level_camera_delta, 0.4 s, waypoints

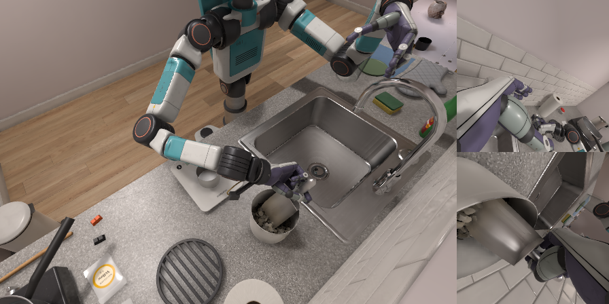R 185 581 261, 75 23 -62, 47 47 75, 0, tips 16 49 117, 24 53 121, 5 42 117, -8 29 63, -17 31 56. L 311 310 493, -82 33 -47, -53 -10 84, 93, tips 15 10 122, 21 -103 119, 4 -105 123, -13 -106 119, -28 -102 98. Camera 1637, -3 81 58, 100 3 0

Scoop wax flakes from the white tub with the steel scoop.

R502507501494500513500t507531476i494480491m499491494r500500500l501499502 L500500500
